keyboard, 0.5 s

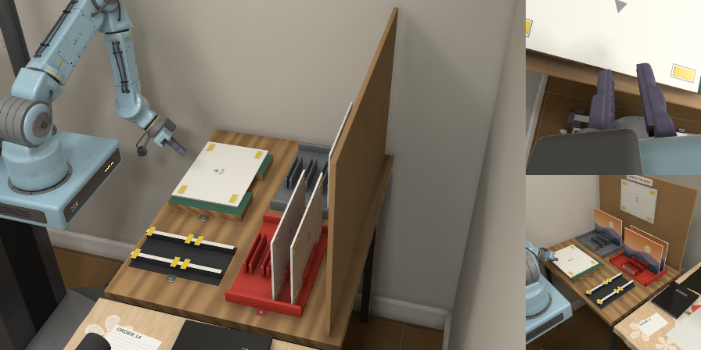R -282 1089 1593, 71 68 -21, 7 -36 -93, 20. Base. Camera 1181, -2 60 80, 100 4 0

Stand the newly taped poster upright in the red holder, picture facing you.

> a20 f12 s11 k19 q4 l8
